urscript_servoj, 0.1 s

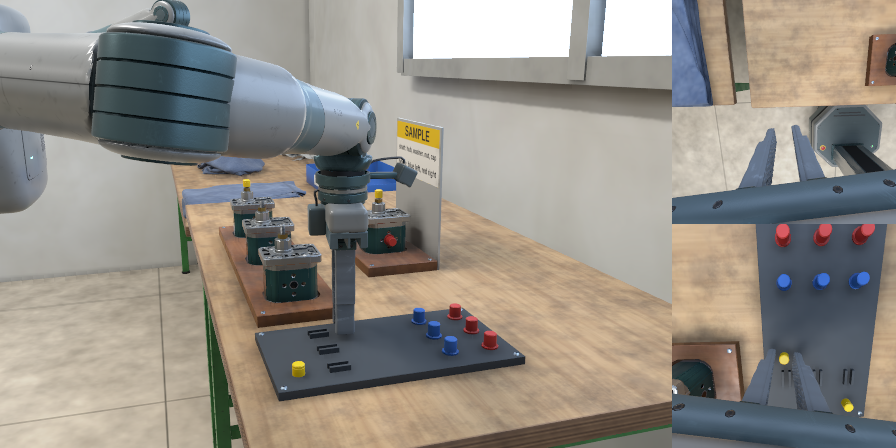R joints 88 59 -99 114 85 -81 -115, 537 -335 28, 0 0 -100, -17 -99 0, 27. L joints 107 91 -85 127 -77 107 -136, 369 502 214, 0 0 -100, 11 -99 0, 25. Torso joints 722. Base. Camera 310 -1114 368, 26 93 -25, 96 -27 -1
servoj([1.5388, 1.0307, -1.7242, 1.9840, 1.4837, -1.4096, -2.0091]) # right
rq_move(202) # right
servoj([1.8661, 1.5927, -1.4901, 2.2088, -1.3521, 1.8723, -2.3788]) # left
rq_move(205) # left
set_torso([0.722])
set_base([0.000, 0.000, 0.0000])

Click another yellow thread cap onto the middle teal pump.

servoj([1.5377, 1.0308, -1.7246, 1.9815, 1.4836, -1.4094, -2.0116]) # right
rq_move(255) # right
set_base([0.000, 0.000, -0.0002])
